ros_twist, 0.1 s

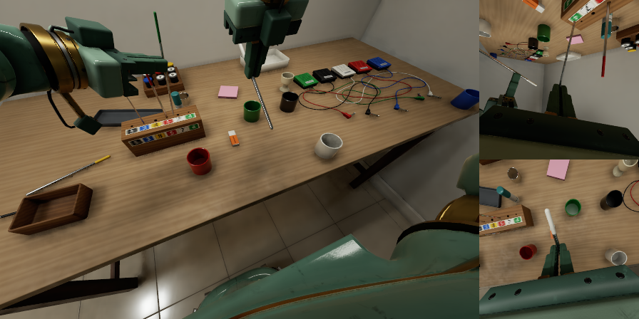R 515 -176 1028, 26 1 -96, 3 -100 -1, 6. L 563 -4 1048, 52 -78 -36, 85 50 15, 2. Base. Camera 214 -27 1189, 53 -21 -82, -37 -93 0

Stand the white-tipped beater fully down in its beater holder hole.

right_twist: {linear: {x: 0.000, y: 0.000, z: 0.000}, angular: {x: 0.00, y: 0.00, z: 0.00}}
right_gripper: {position: 0.000}
left_twist: {linear: {x: 0.148, y: -0.034, z: -0.023}, angular: {x: -0.41, y: 0.18, z: 0.44}}
left_gripper: {position: 0.000}
cmd_vel: {linear: {x: 0.000, y: 0.000}, angular: {z: 0.00}}
